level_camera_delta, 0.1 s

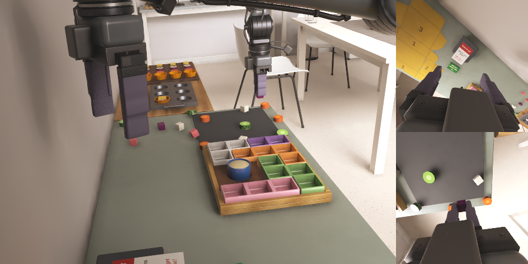R 176 422 1235, 0 100 0, -14 0 99, 21. L -113 180 463, -3 100 -6, -57 3 82, 94. Base. Camera 517, -3 41 91, 100 7 0

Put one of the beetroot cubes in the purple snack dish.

R503496450500501500499 L500500500 B500500500
